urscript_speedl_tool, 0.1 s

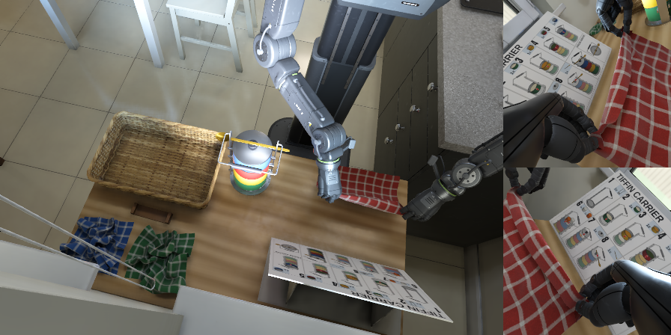R 269 943 355, 0 100 0, 22 0 -98, 0, tips 16 39 103, 20 50 106, 5 43 104, -8 36 47, -18 35 43. L 499 943 303, 0 100 0, 80 0 61, 0, tips 13 -36 103, 20 -47 105, 5 -45 105, -8 -36 47, -18 -35 43. Base. Camera 1069, 4 91 42, 100 -4 0

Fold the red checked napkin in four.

speedl(in_tool([-0.033, 0.074, 0.021, 0.00, 0.00, 0.00]), a=5) # right
rq_move(255) # right
set_thumb([0.000, 0.000, 0.000]) # right
set_index([0.000, 0.000, 0.000]) # right
set_middle([0.000, 0.000, 0.000]) # right
set_ring([0.000, 0.000, 0.000]) # right
set_little([0.000, 0.000, 0.000]) # right
speedl(in_tool([-0.052, -0.053, 0.020, 0.00, 0.00, 0.00]), a=5) # left
rq_move(255) # left
set_thumb([0.000, 0.000, 0.000]) # left
set_index([0.000, 0.000, 0.000]) # left
set_middle([0.000, 0.000, 0.000]) # left
set_ring([0.000, 0.000, 0.000]) # left
set_little([0.000, 0.000, 0.000]) # left
set_base([0.000, 0.000, 0.00])
